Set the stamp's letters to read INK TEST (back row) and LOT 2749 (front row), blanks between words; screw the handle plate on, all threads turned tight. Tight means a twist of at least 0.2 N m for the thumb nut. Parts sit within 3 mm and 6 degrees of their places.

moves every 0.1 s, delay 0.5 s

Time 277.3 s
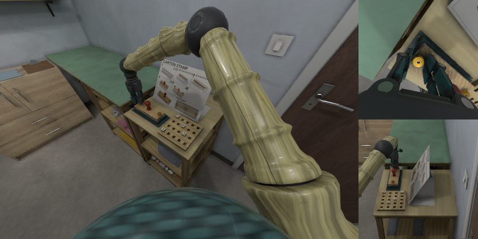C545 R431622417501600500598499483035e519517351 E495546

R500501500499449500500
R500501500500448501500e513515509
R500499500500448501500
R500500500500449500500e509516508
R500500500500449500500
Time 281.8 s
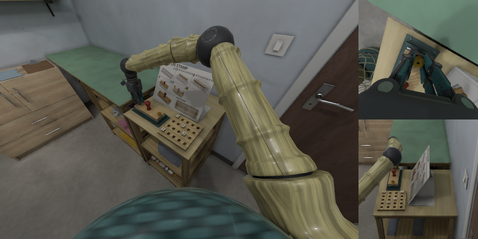C545 R431622417500600499555501584021e527526358 E495546

R499498499500554500500
R499498499500554500500e482487487
R499498499500554499500
R499498499501554499500e479488484
R499498499501555499500
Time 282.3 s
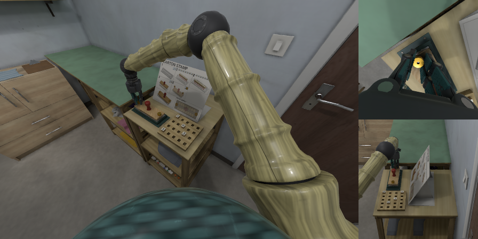C545 R431622417500600499600500496021e520518352 E495546

R499498499500553500500
R499498499500536500500
hold
hold
R499498499500500500500
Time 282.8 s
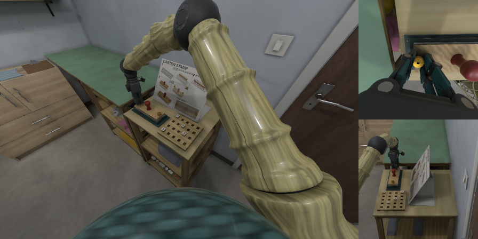C545 R431622417500600500549499413021e510511344 E495546

hold
R499498499500499500513
hold
hold
hold
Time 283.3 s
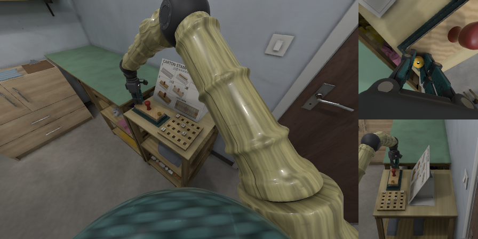C545 R431622417500600500497500400021e503508339 E495546

R500500500499498500500e505503505
R500500500499482500500e520508515
R501500500500462500500e528511520
R501500501500451500500
R500500500500449500500
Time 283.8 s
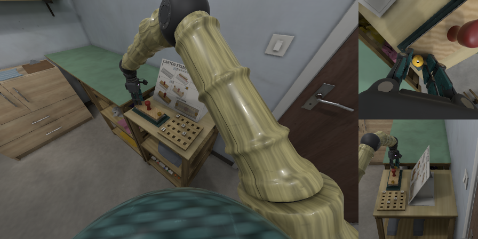C545 R430622417500600500497500400034e502508339 E495546

R499500500500449500500e520513515
R500501499499448500500
R501500501499448500500
R500500500499448500500e517515512
R500500499500451500500
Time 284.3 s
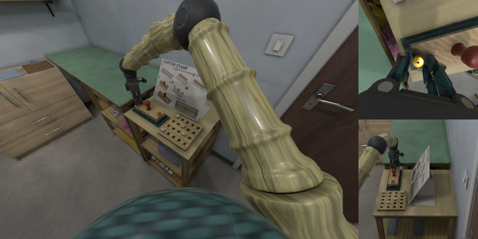C545 R430622417501600500544499410034e511512346 E495546

R501501500500453501500
R500500500499453500500
R500500499499451500500
R499500500500449500500
R500500500500449500500e510514508
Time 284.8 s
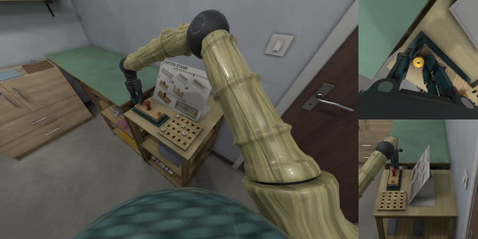C545 R430622417501600500599499486034e521519353 E495546

R500500500500449500500
R500500500500448500500e511515508
R500500499500448500500
R500500500499448500500
R500500500499449500500e509515506
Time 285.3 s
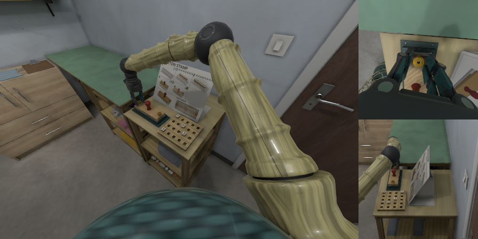C545 R431622417500600499570500571034e526525357 E495546

R500501500500449500500
R500501499500448501500e507514506
R499499499499448500500
R500500500499448500500e506513504
R500501500500448500500
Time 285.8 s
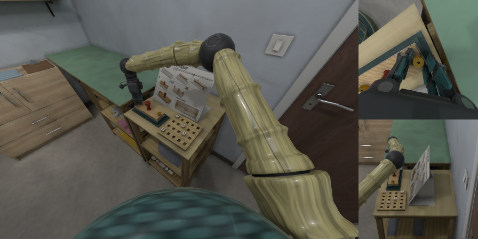C545 R430622417501600500480501598034e531533361 E495546

R500500500500448500500e506513504
R500500499500448500500
R500500500500449500500e504511503
R500500500499448500500
R500500500499460500500
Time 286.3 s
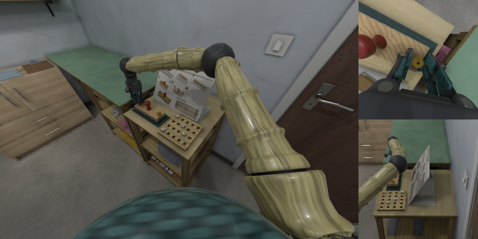C545 R430622417501600499408501538034e535540364 E495546

R500500500500481501500
hold
R500500500500500500500
R499499500500500500479
hold
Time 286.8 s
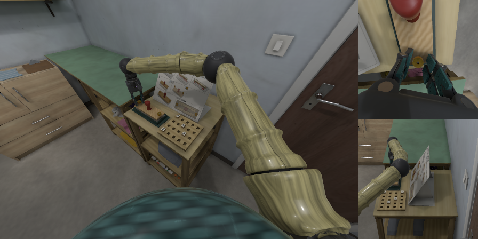C545 R430622417501600499421500438034e537546366 E495546

hold
R500500499
Re500503501
hold
R500500499500505499500
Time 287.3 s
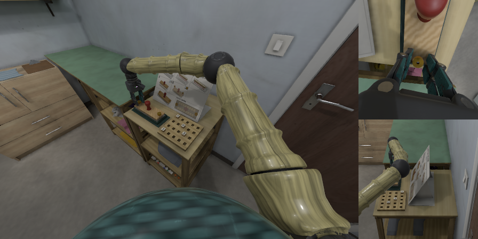C545 R430622417500600500428500431034e537546366 E495546

R500501499500512499500
R500501499500525500500e498497500
R500501499500540500500
R500501499500549500500e496491498
R500501499500551499500
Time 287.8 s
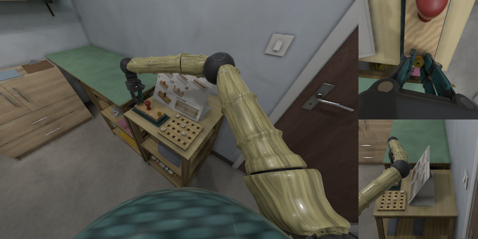C545 R430621417500600500428500431021e538547366 E495546

R500501499500552499500e494490497
R500501499500552499500
R500500499500552499500e495489496
R500500499500552499500
R500500499500552499500e494488495
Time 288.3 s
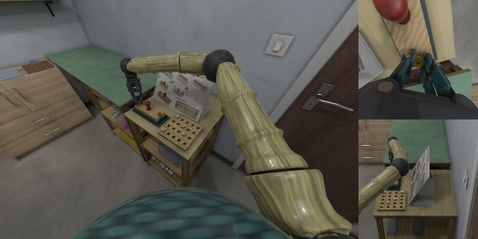C545 R431622417500600500402500480021e537544365 E495546

R500500499500552499500
R500500499500552499500e493487494
R500500499500553499500
R500500499500554499500e491486493
R500500499500554499500
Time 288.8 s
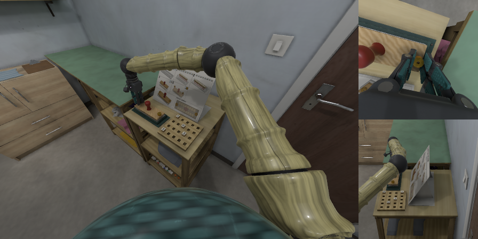C545 R431622417500600500429500571021e534537363 E495546

R500500499500554499490e490485492
R499500499501554499500
R499500499501555499500e488486491
R499499499500555499500
R500499499500554500500
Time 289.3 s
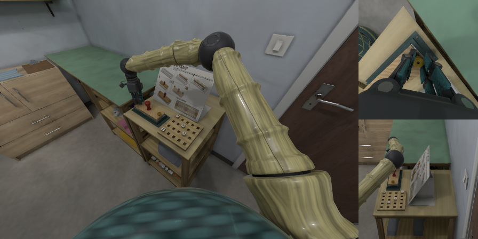C545 R431622417500600499521501598021e530530360 E495546

R499499499501554500500e484483488
R499499499500554499500
R499499499500554499500
R499499499500554499500e482486486
R499499499501554499500
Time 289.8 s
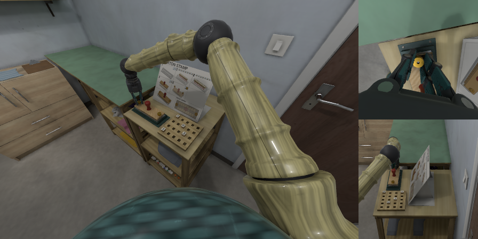C545 R431622417500600499595500532021e524522355 E495546

R499499499500554500500e480488485
R499499499500554500500
R499499499500551499500e480491485
R499498499500532499500
hold
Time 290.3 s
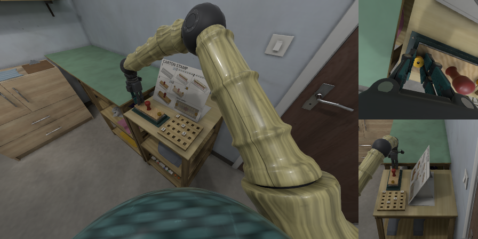C545 R431622417500600499577500436021e515514349 E495546

R499498499500501500500
hold
R499498499500500500513
hold
hold
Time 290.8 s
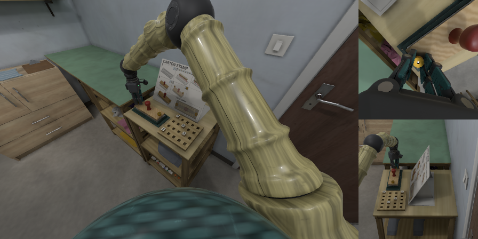C545 R431622417500600499499499400021e505509342 E495546

R500500500
R500500500500496500500
R500500500500478500500
R500500500500458500500e518508513
R501501501500449500500
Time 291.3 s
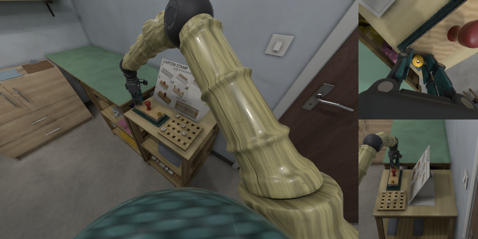C545 R431622417500600499497499400034e505509341 E495546

R501501500500449500500
R500500499499449500500e520513515
R500500499499448500500
R501500501500448500500e518514514
R500500500500448500500
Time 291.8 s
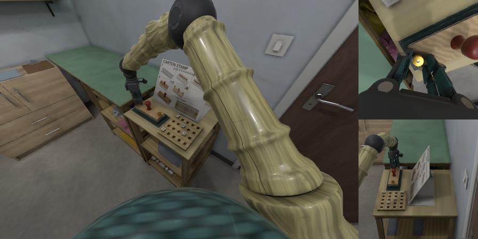C545 R430622417501600500529499404034e509511344 E495546

R499500500499448500500
R500501500499448500500e515516511
R500500500500448501500
R501500500500449501500e514515510
R500499499500449500500
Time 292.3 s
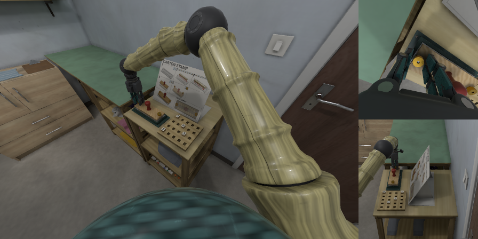C545 R431622417501600500596499471034e519517351 E495546

R500501499500448500500e509515509
R499500500500448500500
R500501500499449500500e508517508
R500500500500448500500
R501501500500448500500e508515507
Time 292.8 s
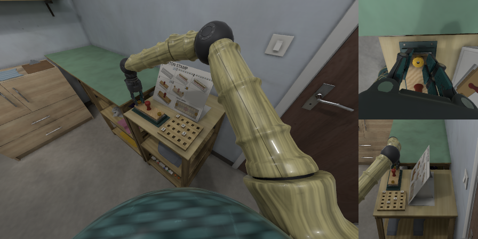C545 R430622417500600500577500564034e527525357 E495546

R500499500500449500500
R499500499500448500500e506515506
R499500500500448500500
R501501500499448500500e505514505
R500500500499448500500
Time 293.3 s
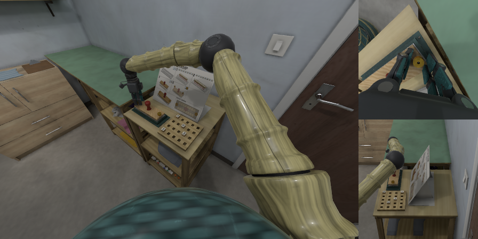C545 R431622417500600500490501599034e532533361 E495546

R500500499500448500500e505512504
R500500499500448500500
R500500500500449500500e504511503
R500500500499448500500
R500501500499452500500e502512503
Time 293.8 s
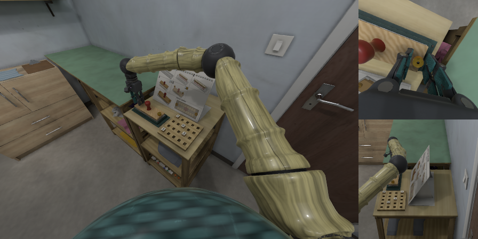C545 R431622417500600500412501547034e535540364 E495546

R500499500500470501500
R500500500
R500500500500499500500
R499500499500500500479
R499500499500500500500
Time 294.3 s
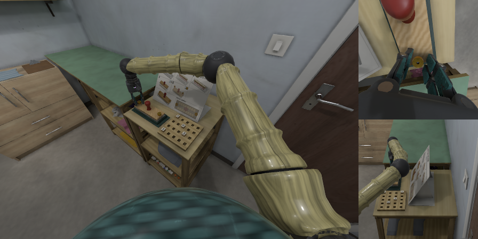C545 R431622417501600499412500453034e537546366 E495546

hold
hold
R500500499500502500500
R500500499500508500500
R500501499500517500500
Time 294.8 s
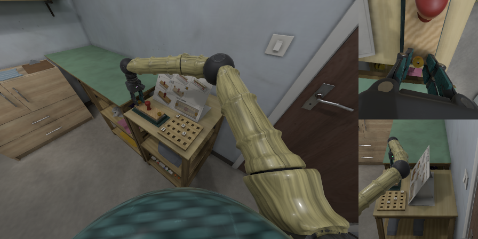C545 R430622417500600500428500431033e538548366 E495546

R500501499500533500500
R500500499500546500500e492478494
R500500499500551499500
R500500499500552499500
R500500499500552499500e493487495
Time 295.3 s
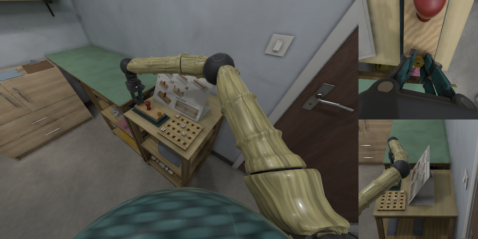C545 R431622417500600500424500435021e538547366 E495546

R500500499500552499500
R500500499500552499490e493488495
R500500499500552499500
R500500499500553499500e491487494
R500500499500553499500
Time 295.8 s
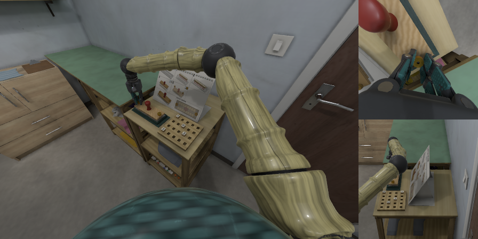C545 R431622417500600500402500519021e534537363 E495546

R500500499500554499500
R500500499500555499500e488485492
R499499499500554499500
R499499499500554499500e487485490
R499499499500552499500
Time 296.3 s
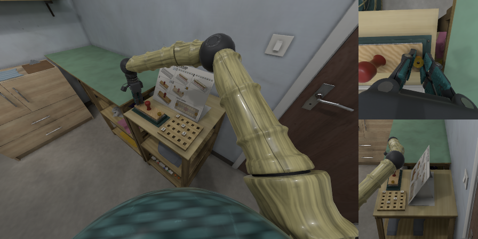C545 R431622417500600500453500588021e531531361 E495546

R500499499500549499500e492491493
R500499499501548499500
R500499499500550500500e488488491
R499499499500552499500
R499499499500553499500e483487488
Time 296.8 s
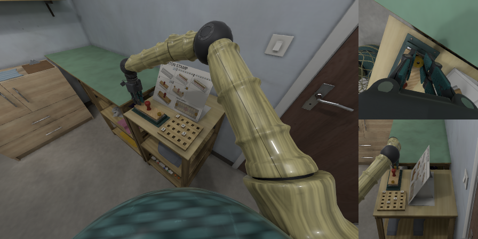C545 R430623417500600499551501586021e525523356 E495546

R499499499501554499500
R499499499501555499500
R499499499500554499500e480489485
R499498499500554500500
R499498499500553500500
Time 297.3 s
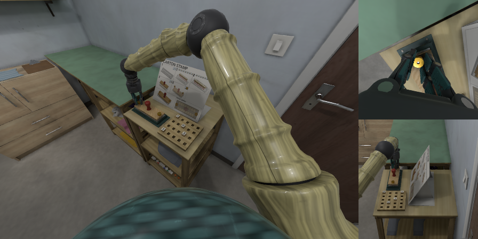C545 R431623417500600499600500509021e518517351 E495546

R499498499501550499500e479492485
R499498499501545499500e485495489
R499498499500530500500
hold
R499498499500502500500
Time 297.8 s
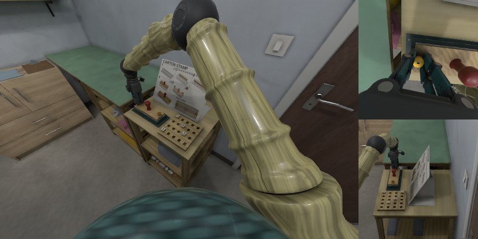C545 R431623417500600499559499419021e508510343 E495546

hold
R499498499500499500514
hold
hold
hold
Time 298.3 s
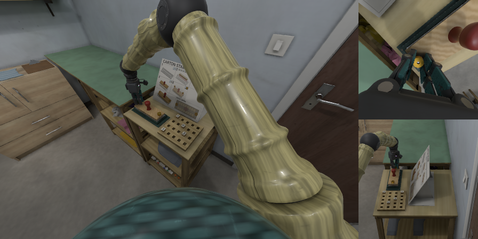C545 R431623417500600500498500400021e501508338 E495546

R500500500500498500500e504502504
R500501500499482500500e520508515
R501501500499462500500e527512521
R502501501500451500500
R500499500500448500500e522511515
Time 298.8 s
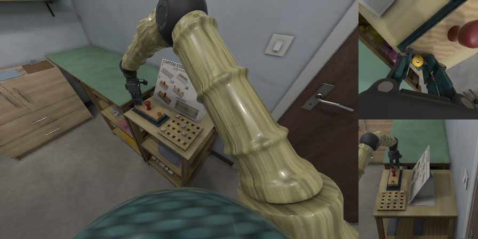C545 R430622417500600500497500400035e501508338 E495546

R499499499500448500500
R501500501499449500500
R501501501499449500500e518514514
R499500499500448500500
R500500500500450501500e516514512
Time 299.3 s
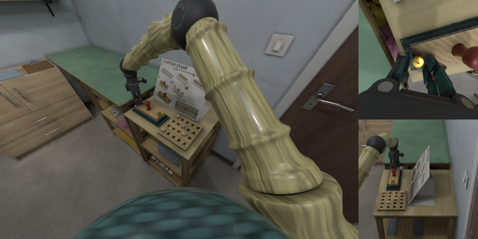C545 R431623417501600500544499410035e509511344 E495546

R500500500499453500500
R500500500500454500500
R500500499500451500500
R500500499500449500500
R500500500499449500500
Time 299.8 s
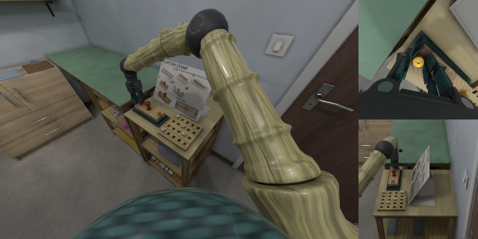C545 R430622417501600500599499487035e520518352 E495546

R500501500499448500500e511516509
R500501500500448500500
R500500500500448500500e510515508
R499500499500448500500
R500500500499448500500e508516507
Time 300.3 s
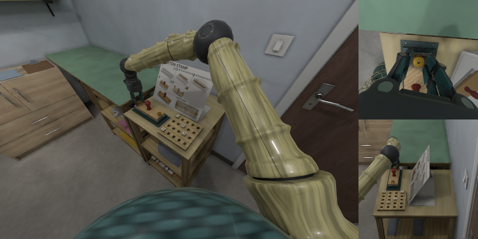C545 R430622417500600500571500571035e526524357 E495546

R500500500499449500500
R500500500500449501500e508514506
R500500499500448501500
R501500500500448500500e506513505
R500500500500448500500
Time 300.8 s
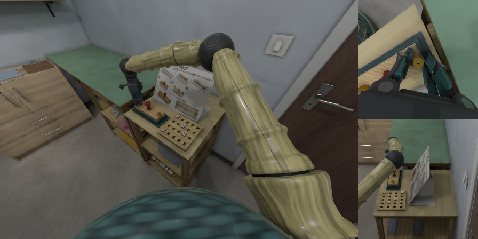C545 R430622417501600500480500598035e531532361 E495546

R499501500500448500500e504513504
R500500499500448500500
R500500499499448500500e503513504
R500500500499448500500
R500501500500460500500
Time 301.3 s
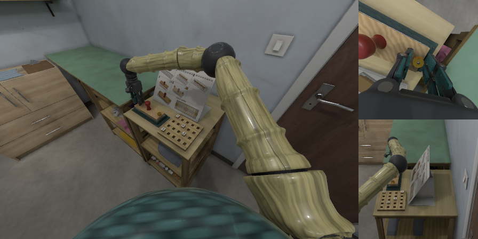C545 R431622417500600500408500538035e535539364 E495546

R500500500500481500500
R500499499500495500500
hold
R500500500500501500479
hold
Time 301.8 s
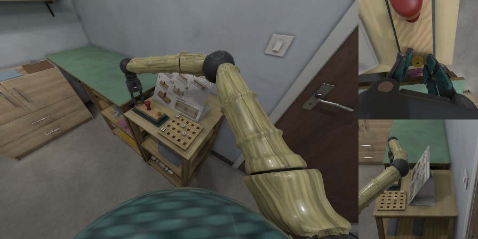C545 R430622417500600499417500444035e537546366 E495546

R500499500500500500500
hold
R500499499500504500500e501503501
R500500499500512500500
R500500499500525500490
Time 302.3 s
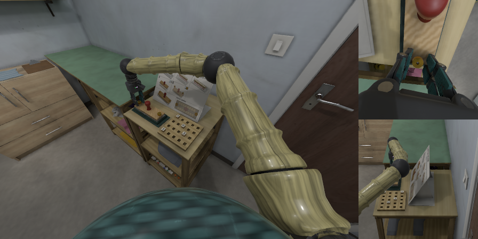C545 R431622417501600500428500431032e537546366 E495546

R500500499500539500500e498492498
R500500499500548500500
R500500499500550500500e496490497
R500500499501551499500e496491497
R500500499501551499500
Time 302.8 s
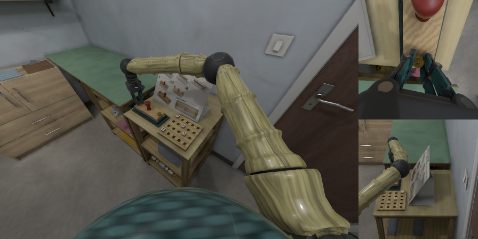C545 R430623417500600500422500437021e537546366 E495546

R500500499500551500500
R500499499500550500500e494488496
R500499499500550499500
R500499499500550499500e493488495
R500499499500550499500
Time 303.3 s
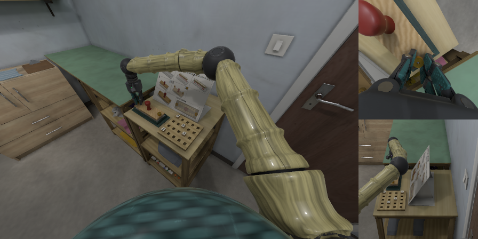C545 R431622417500600500401500517021e536541364 E495546

R500499499500551499500e492487494
R500499499500550499500
R500499499500550499500e490487493
R500499499500551499500
R500499499500551499500e489486492
